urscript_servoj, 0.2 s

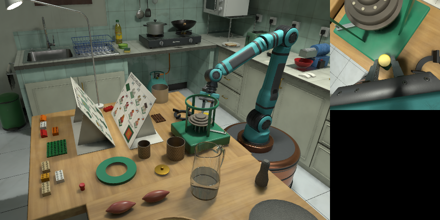R joints 15 -12 126 26 48 121, 577 -66 87, 41 22 -88, 49 -87 1, 31. Base. Camera 1623 792 811, -57 -67 -47, -76 65 1
servoj([0.2646, -0.2097, 2.2066, 0.4487, 0.8301, 2.1059])
rq_move(182)
set_base([0.000, 0.000, 0.0000])

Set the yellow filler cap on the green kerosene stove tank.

servoj([0.1908, -0.2452, 2.2369, 0.2530, 0.7035, 2.6330])
rq_move(191)
